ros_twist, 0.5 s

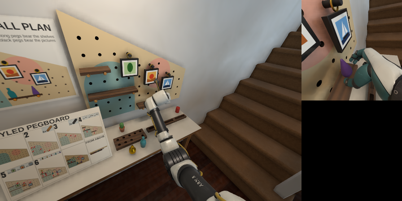R 692 -468 213, 74 0 -67, 0 -100 -1, 55, tips 15 12 124, 24 81 125, 6 82 126, -10 41 65, -22 40 58. Base. Head -30 27. Camera 134 -49 645, 71 -44 -55, -49 -87 6

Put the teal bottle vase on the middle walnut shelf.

twist: {linear: {x: -0.150, y: 0.000, z: 0.063}, angular: {x: 0.00, y: 0.00, z: 0.00}}
gripper: {position: 0.054}
thumb: {thumb_x: 0.000, thumb_y: 0.000, thumb_z: 0.000}
index: {index_x: 0.000, index_y: 0.000, index_z: 0.000}
middle: {middle_x: 0.000, middle_y: 0.000, middle_z: 0.000}
ring: {ring_x: 0.000, ring_y: -0.001, ring_z: 0.002}
little: {little_x: 0.001, little_y: -0.002, little_z: 0.003}
cmd_vel: {linear: {x: 0.000, y: 0.000}, angular: {z: 0.000}}
head: {pan: 0.00, tilt: 0.00}
